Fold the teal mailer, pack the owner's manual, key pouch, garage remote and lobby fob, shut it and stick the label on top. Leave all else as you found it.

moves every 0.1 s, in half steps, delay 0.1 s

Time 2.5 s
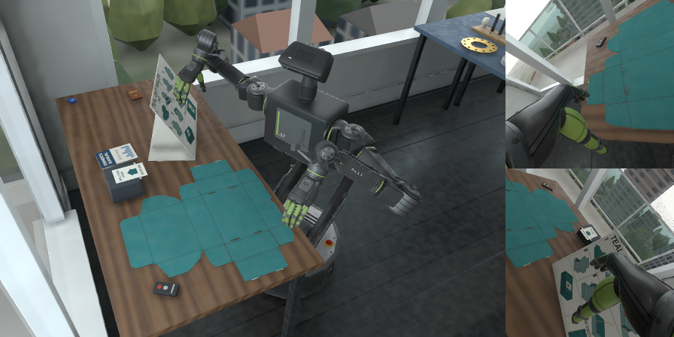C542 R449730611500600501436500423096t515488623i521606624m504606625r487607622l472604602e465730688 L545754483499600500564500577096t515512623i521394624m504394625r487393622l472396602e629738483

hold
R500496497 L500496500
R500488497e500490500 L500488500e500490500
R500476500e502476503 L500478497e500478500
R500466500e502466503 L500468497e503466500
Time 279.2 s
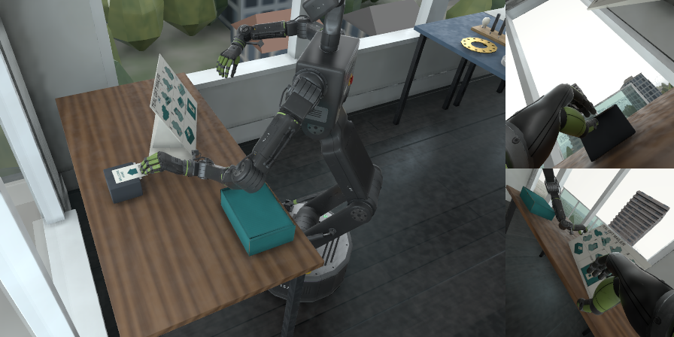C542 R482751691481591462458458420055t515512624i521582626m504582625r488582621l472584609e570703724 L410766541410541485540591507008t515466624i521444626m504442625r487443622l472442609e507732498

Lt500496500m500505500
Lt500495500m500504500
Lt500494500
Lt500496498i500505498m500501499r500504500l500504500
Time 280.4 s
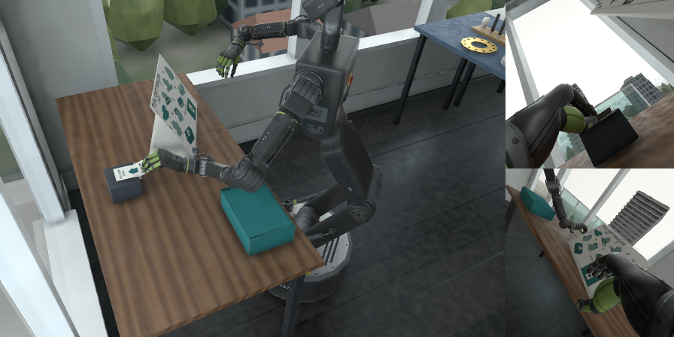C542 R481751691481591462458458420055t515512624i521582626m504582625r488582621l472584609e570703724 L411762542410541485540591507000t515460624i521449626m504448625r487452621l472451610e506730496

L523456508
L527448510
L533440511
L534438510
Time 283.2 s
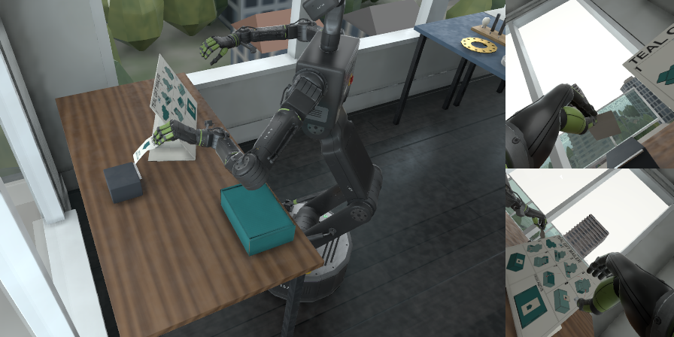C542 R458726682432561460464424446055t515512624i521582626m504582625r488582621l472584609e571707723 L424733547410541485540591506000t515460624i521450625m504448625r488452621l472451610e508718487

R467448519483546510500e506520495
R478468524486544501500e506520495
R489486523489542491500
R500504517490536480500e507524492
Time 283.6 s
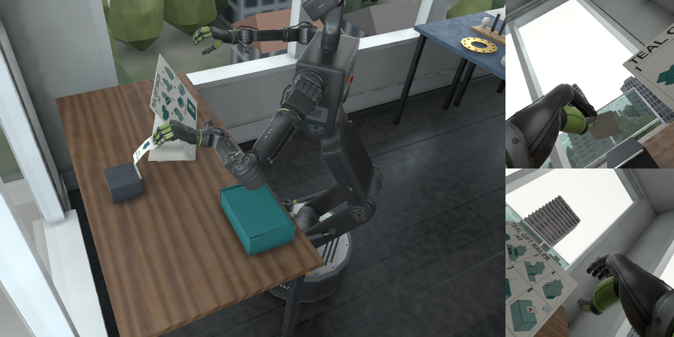C542 R450715687417552478456416468055t515512624i521582626m504582625r488582621l472584609e573711722 L424733547410541485540591506000t515460624i521450625m504448625r488452621l472451610e508718487

R513522508493530470500e508520494
R527538493497520462500e508520494
R539546482499512458500e508520494
R552550469503500456500e508518494
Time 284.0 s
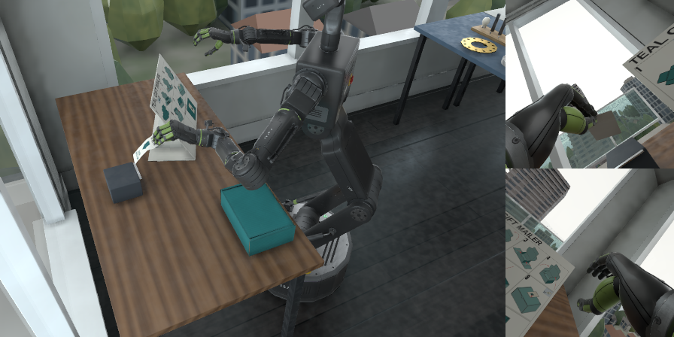C542 R453720689426567493434426484055t515512624i521582626m504582625r488582621l472584609e574715721 L424733547410541485540591506000t515460624i521450625m504448625r488452621l472451610e508718487

R562550460505492456500e508514494
R570548454507484455500e508514494
R573542451508480460500e506512495
R576536452507476462500e505510496
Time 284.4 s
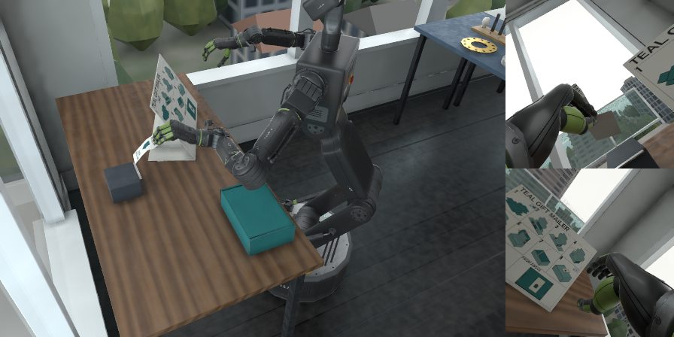C542 R466732681452588493415452478055t515512624i521582626m504582625r488582621l472584609e577719720 L424733547410541485540591506000t515460624i521450625m504448625r488452621l472451610e508717487

R577528456508472467500e505510496
R572520463509472471500e505508496
R564516468507476475500e502506496
R553510474504478482500e502506496
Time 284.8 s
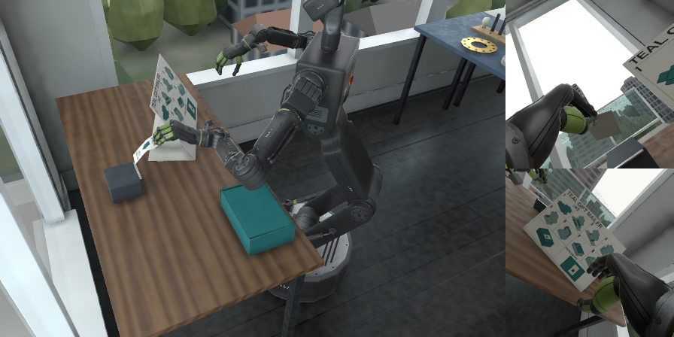C542 R483739672476597492412475459055t515512624i521582626m504582625r488582621l472584609e579721719 L424733547410541485540591506000t515460624i521450625m504448625r488452621l472451610e508718487

R539506482503482488500e502506499 Li500505498
R527502490501490492500e500502500
R514500495501496494500
hold
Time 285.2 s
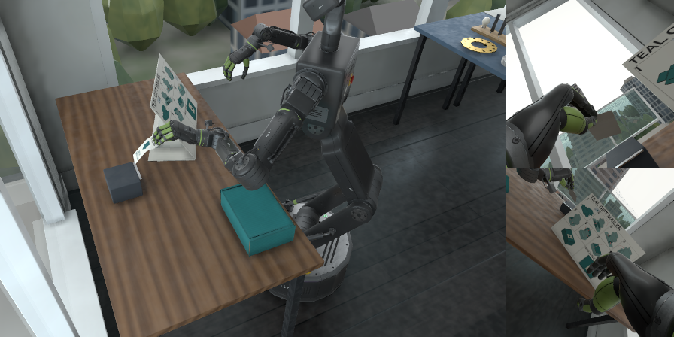C542 R493740667487599492416485447055t515512624i521582626m504582625r488582621l472584609e579722719 L424733547410541485540591506000t516460624i521449626m504448625r488452621l472451610e508718487

Lt501494498i499505499r500499500
Lt501495498i499504499
R503498500
hold
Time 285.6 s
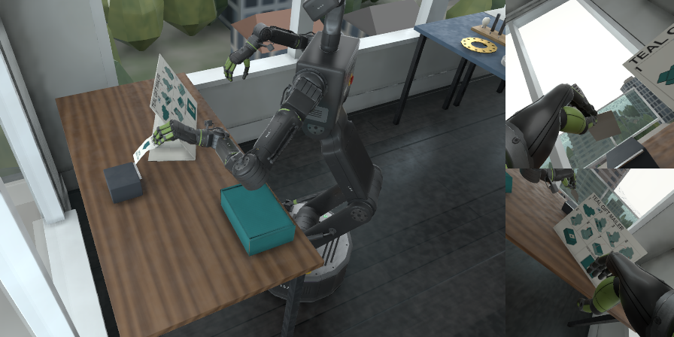C542 R493741667489599493416487447055t515512624i521582626m504582625r488582621l472584609e579722719 L424733547410541485540591506000t516460624i521449626m504448625r488452621l472451610e508718487

Lr500499500
R502498503
hold
hold
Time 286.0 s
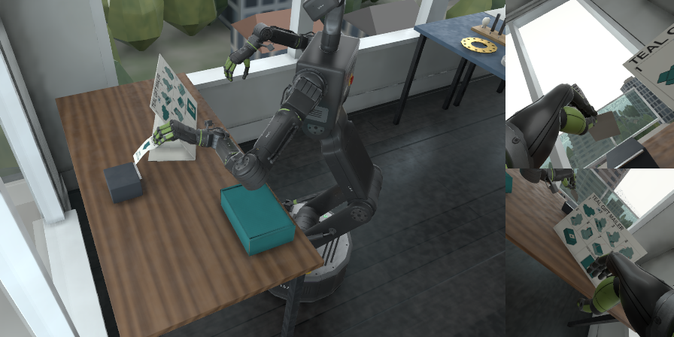C542 R493741668489599493416487447055t515512624i521582626m504582625r488582621l472584609e579722719 L424733547410541485540591506000t516461624i521450626m504449625r488451621l472451610e508718487

hold
B499501503
B497502510
B493505521
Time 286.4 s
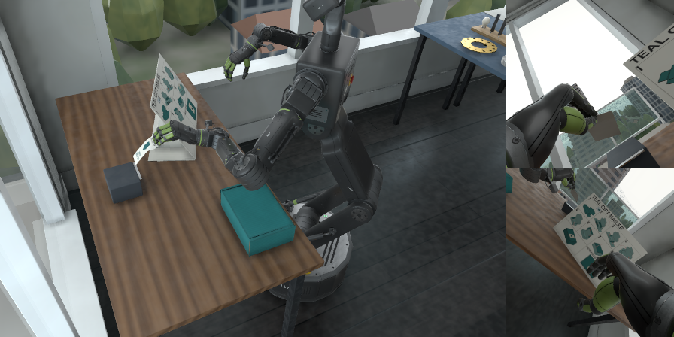C542 R493741667489599492417486446055t515512624i521582626m504582625r488582621l472584609e579722719 L424733546410541484540591506000t516461624i521450626m504449625r488451621l472451610e508718487

B489507533
B485510545
B482512554
B480513561
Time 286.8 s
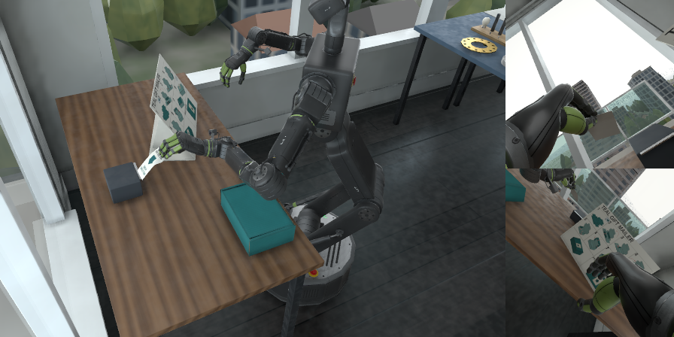C542 R489741653490599491423486438055t515512624i521582626m504582625r488582621l472584609e571722714 L434733524412541475539591511000t516461624i521450626m504449625r488451621l472451610e521718476

B478514568
B476515574
B474516578
B473517580
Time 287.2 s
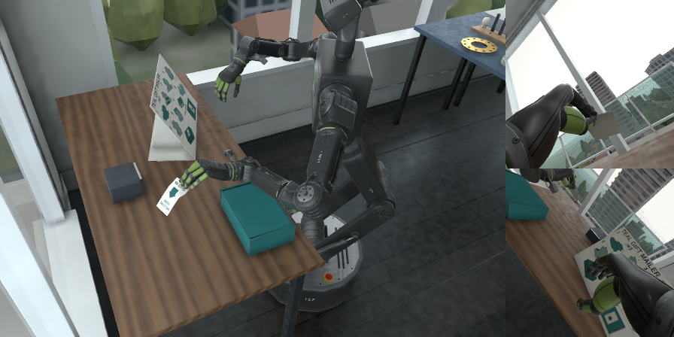C542 R486741623492599489437487423055t515512624i521582626m504582625r488582621l472584609e554722701 L459733487419541457536591519000t516461624i521450626m504449625r488451621l472451610e552718459

B473517579
B474516577
B475515575
B478514570
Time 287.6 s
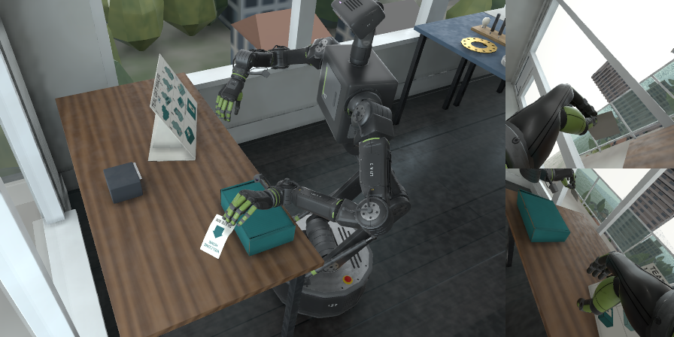C542 R491740590494599488457487411055t515512624i521582626m504582625r488582621l472584609e538722682 L496733451431541440531591527000t516461624i521450626m504449625r488451621l472451610e594718446

B480513563
B482512554
B485510545
B489508536
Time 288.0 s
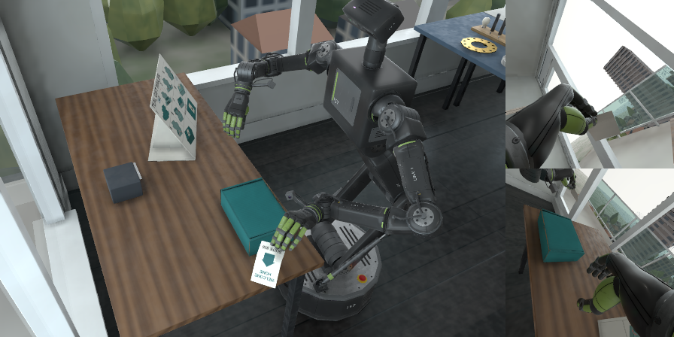C542 R499741567497599487474487404055t515512624i521582626m504582625r488582621l472584609e528722664 L529733431443541428525591532000t516461624i521450626m504449625r488451621l472451610e628718443

B492505524
L498496504500498500500 B496503512
hold
hold
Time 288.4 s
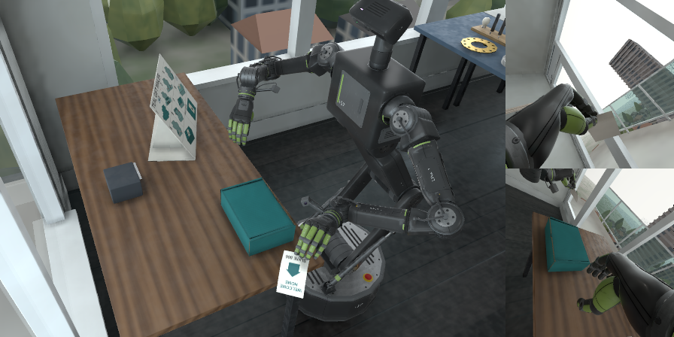C542 R503740559497599487480487403055t515512624i521582626m504582625r488582621l472584609e526722657 L541733425448541425523591534000t516461624i521450626m504449625r488451621l472451610e642718444

L500500500
hold
hold
hold
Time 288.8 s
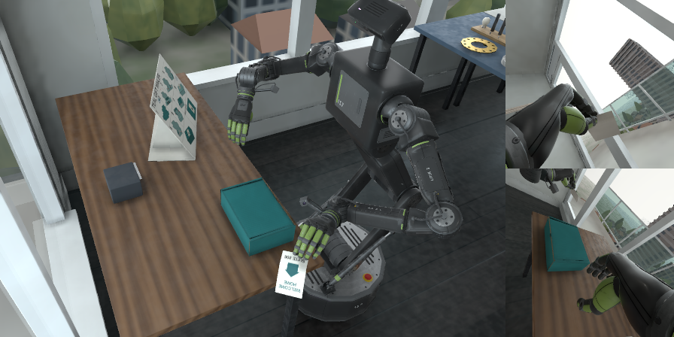C542 R502741559498599487480487403055t515512624i521582626m504582625r488582621l472584609e526722657 L541733425448541425523591534000t516461624i521450626m504449625r488451621l472451610e642718444

hold
R501498502
hold
R501498502
L497500527500508500500
L490502567500522500500
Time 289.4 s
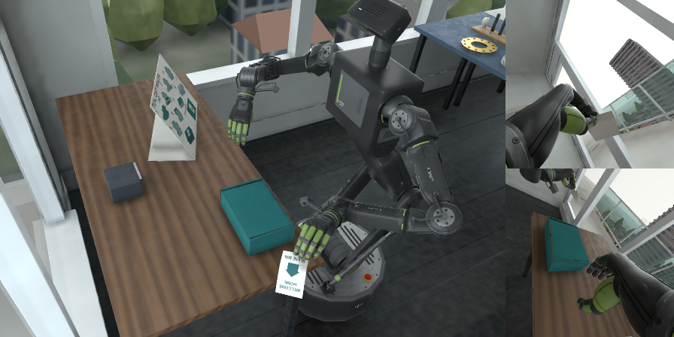C542 R502741559498599487480487403055t515512624i521582626m504582625r488582621l472584609e526722657 L541733425449541425523591534000t516461624i521450626m504449625r488451621l472451610e642718444

L484504593500530500500
L481504600502532499500
L480506599502534499500
L479506597500534500500t501493498i500504499r500499500e491512504
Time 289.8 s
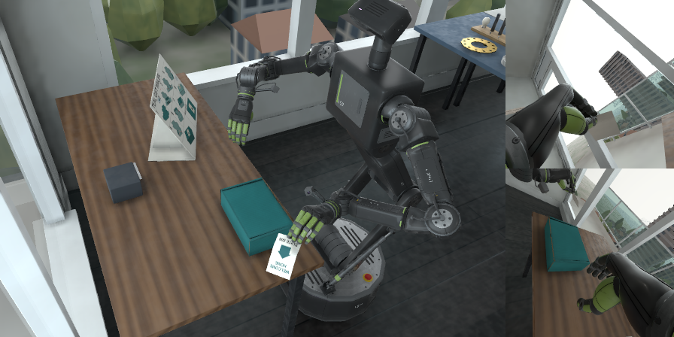C542 R502741559498599487480486403055t515512624i521582626m504582625r488582621l472584609e526722657 L537734443435541436530591529000t516461624i521450626m504449625r488451621l472451610e642721445

L480506599500534500500t502492497i500505498
L479504597500534500500t502491497
L481506596502534499500
L481504596502532499500r500499500
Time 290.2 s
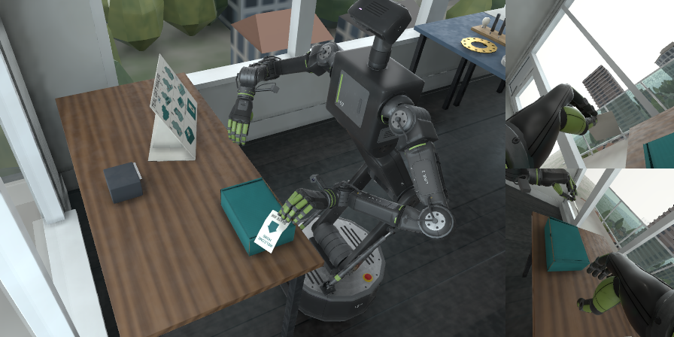C542 R502741559498599487480487403055t515512624i521582626m504582625r488582621l472584609e526722657 L532736464422542454536591521000t516460624i522450626m504449625r488450621l472451610e639724447

L480504599502532499500e474522509
L479504597500534500500t501493498
L478506595500534500500
L480506594502534499500
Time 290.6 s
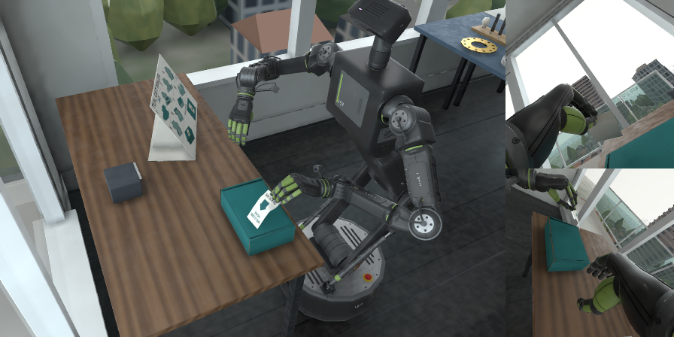C542 R502741559498599487480487403055t515512624i521582626m504582625r488582621l472584609e526722657 L527737486413542474541591512000t516460624i522450626m504449625r488449621l472451610e634730449

L486502569500526500500t501492497
L495500534
hold
Lt501495499i499504499r500499500
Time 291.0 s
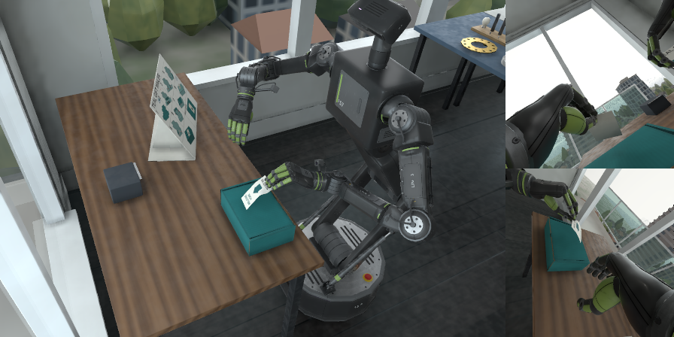C542 R502741559498599487480486403055t515512624i521582626m504582625r488582621l472584609e526722657 L523738501410542489542591505000t516460624i522450626m504449625r488449621l472451610e630734452

hold
Lm500501500
R501500492500498500500t500505500i500495500m500495500r500495500l500494500 L501506502
R499506461500492503500 L497536502500494500500e491518514
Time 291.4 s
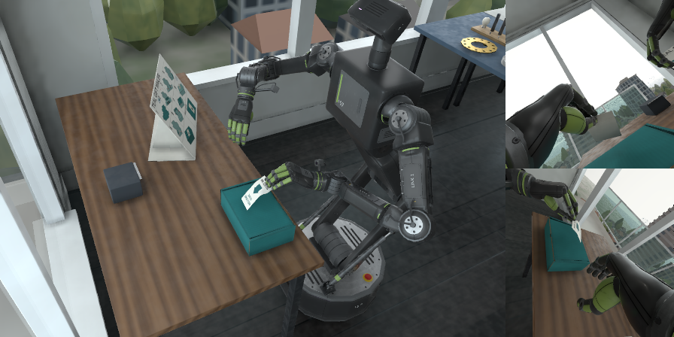C542 R502741559498599487480486403055t515512624i521582626m504582625r488582621l472584609e526722657 L523738501410542489542591505000t516461624i522450626m504449625r488448621l472451610e630734452

R497512431501484504500t500505500i500495500m500495500r500495500l500494500 L494562505500490500500e487532527
R496516414501480504500t500504500i500494500m500495500r500495500l500494500 L495558504500492500500e490528524
R495514412500480507500t500504500i500494500m500495500r500495500l500494500 L501538502
R496514414500480507500t500504500i500494500m500495500r500495500l500495500 L508528504
